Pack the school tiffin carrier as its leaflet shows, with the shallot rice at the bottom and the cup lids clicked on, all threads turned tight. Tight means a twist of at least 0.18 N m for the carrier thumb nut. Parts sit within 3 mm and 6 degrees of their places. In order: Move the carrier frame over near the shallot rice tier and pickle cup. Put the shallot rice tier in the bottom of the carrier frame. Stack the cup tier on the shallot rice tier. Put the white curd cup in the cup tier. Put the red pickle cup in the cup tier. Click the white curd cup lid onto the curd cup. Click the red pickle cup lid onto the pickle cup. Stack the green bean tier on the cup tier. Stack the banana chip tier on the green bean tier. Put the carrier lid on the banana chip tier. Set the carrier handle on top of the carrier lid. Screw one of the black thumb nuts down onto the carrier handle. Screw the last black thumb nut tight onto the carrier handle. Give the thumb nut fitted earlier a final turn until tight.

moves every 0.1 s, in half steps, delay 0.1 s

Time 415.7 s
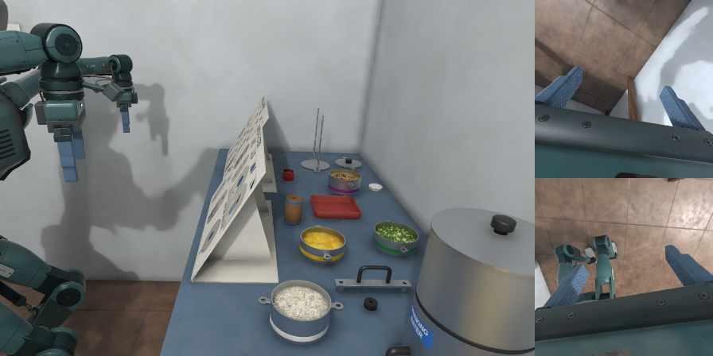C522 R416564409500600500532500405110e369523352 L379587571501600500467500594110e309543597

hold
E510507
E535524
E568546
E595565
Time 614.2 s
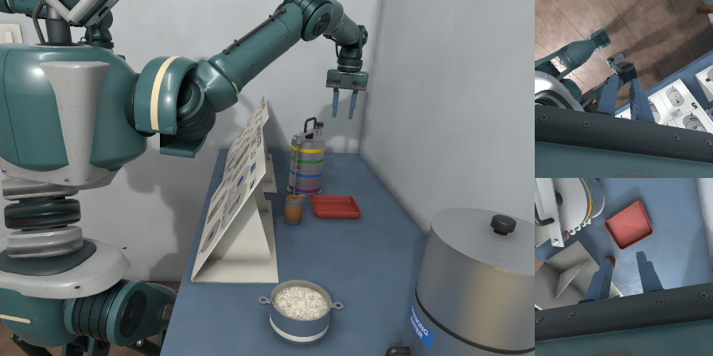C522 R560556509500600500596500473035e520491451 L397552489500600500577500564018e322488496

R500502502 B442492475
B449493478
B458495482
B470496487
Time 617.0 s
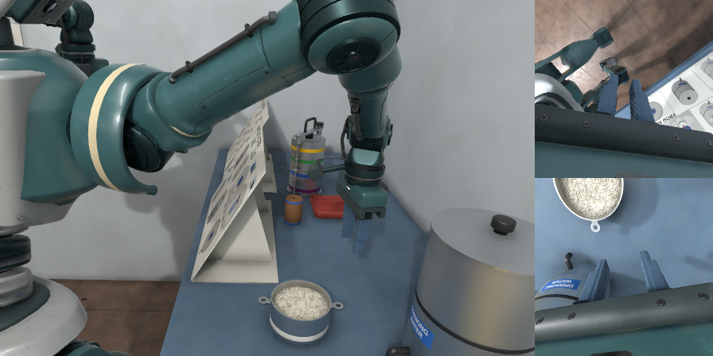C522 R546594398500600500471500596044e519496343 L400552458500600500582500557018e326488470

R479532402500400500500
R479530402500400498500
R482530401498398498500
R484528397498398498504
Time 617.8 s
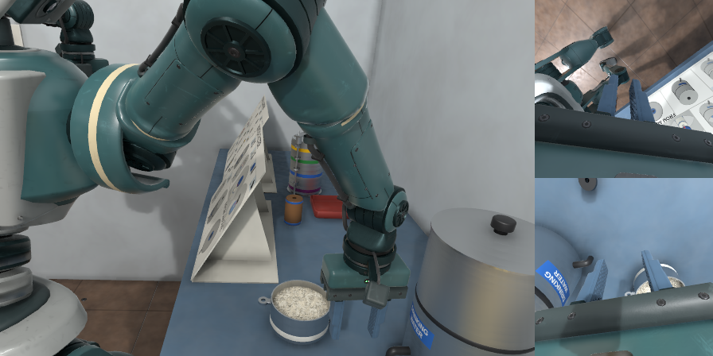C522 R540607350500600501404500473049e497497319 L399552458500600500582500557018e326488470

R536526404498424498500
R543526421498438500500
R542524445498454500500
R534518462498470500500
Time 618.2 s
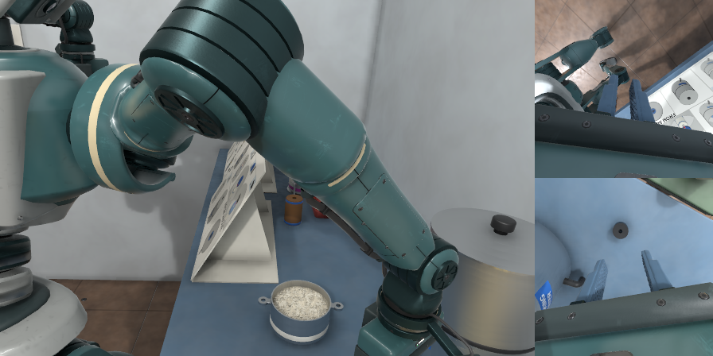C522 R547612334500600501425500434049e495505314 L400552458500600500582500557018e326488470

R519510480498484500500
R507502493
R502500500500498498500
hold
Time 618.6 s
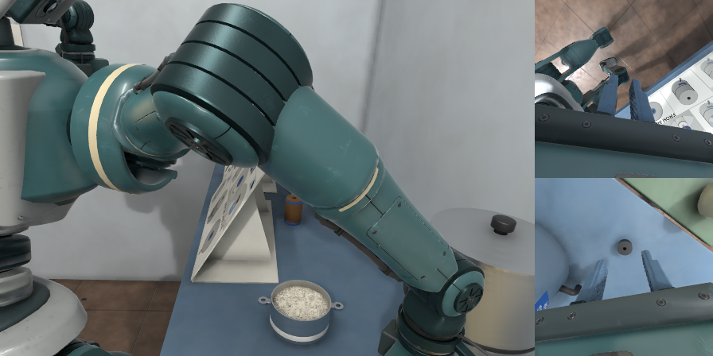C522 R551614330500600500432500427049e497509313 L400552458500600500582500557018e326488470

R500500500500500500495
R498512500
R498530502500500500491
R498548502
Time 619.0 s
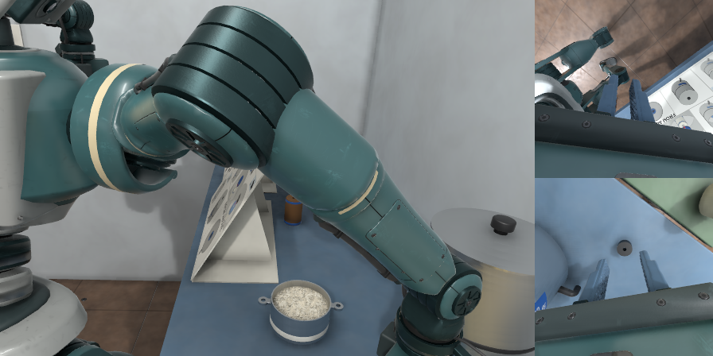C522 R550615330500600500432500427040e497509313 L400552458500600500582500557018e326488470

R498556502e522532501
R498552502
R500540500
R500524500
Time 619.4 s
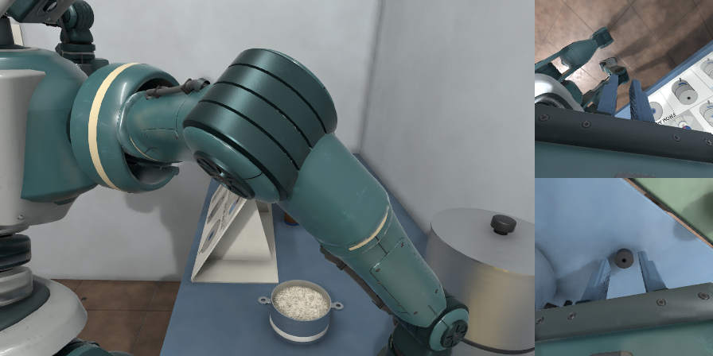C522 R550627331500600500432500426040e502516313 L400552458500600500582500557018e326488470

hold
hold
R500498500500500500474
hold
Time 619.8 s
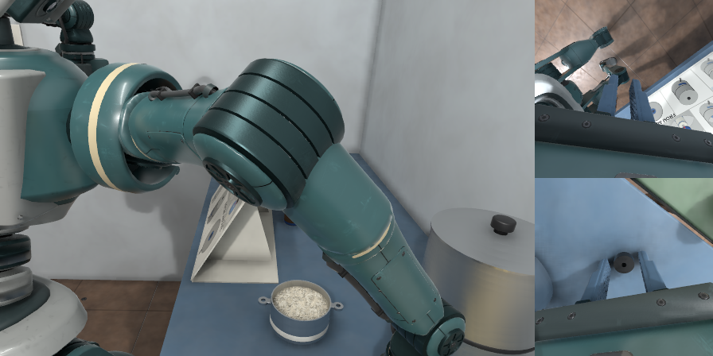C522 R550628331500600500432500426039e503517314 L400552458500600500582500557018e326488470

hold
hold
hold
R500486500
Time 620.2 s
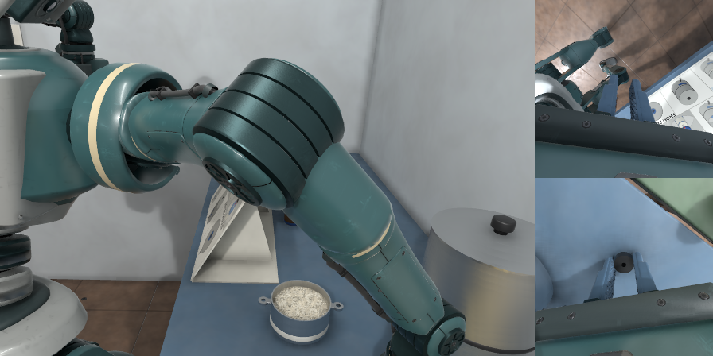C522 R550628331500600500432500426026e503517314 L400552458500600500582500557018e326488470

R500464502
R494438511500494500500
R491420521500484500500
R488406531500474500500e454454494
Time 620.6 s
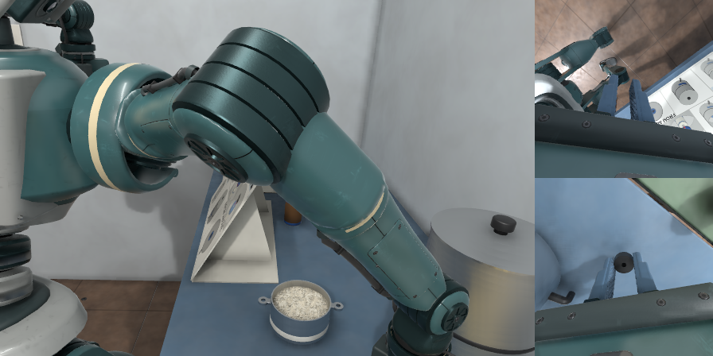C522 R549616333500600500436500423026e498509313 L400552458500600500582500557018e326488470

R485400538500468500500
R483400550500462500500
R483406562500458502500
R485422579500456502500
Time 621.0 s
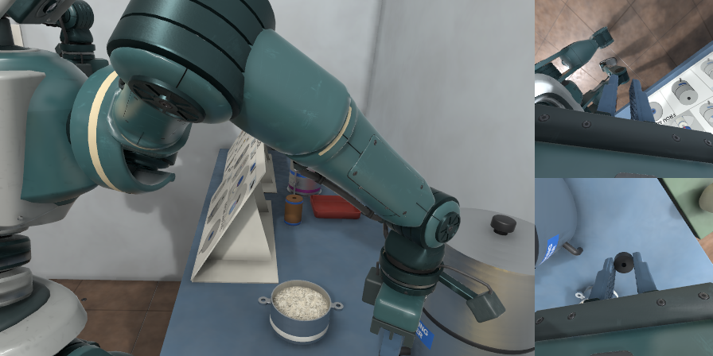C522 R546597342501600500455500410026e490502313 L400552458500600500582500557018e326488470

R487442593500456500500
R490456604500454500500
R489458610502450500500
R489454606502450502500
